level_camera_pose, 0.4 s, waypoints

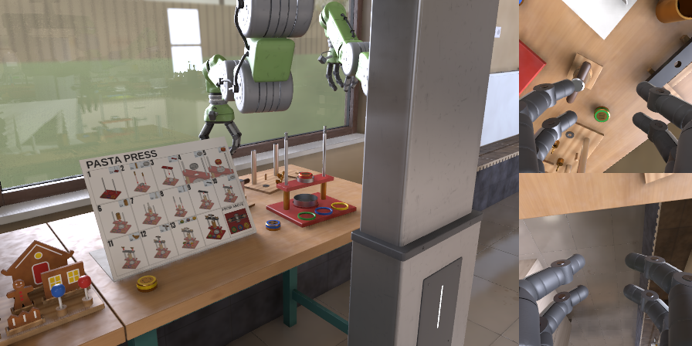R 312 131 1567, 22 96 15, -55 0 84, 39, tips 18 -28 147, 18 27 147, -18 27 146, -18 -27 146. L -131 305 1310, 0 100 0, -98 0 20, 61, tips 18 38 147, 18 -39 146, -18 -38 147, -18 38 147. Base. Camera 509, -1 28 96, 100 2 0
R578533642522596515445500584039t500500500i500500500m500500500r500500500 L467576578500600500402500520061t500500500i500500500m500500500r500500500 B500500500

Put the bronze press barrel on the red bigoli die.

Rm500500501 L434591559500600500402500520061
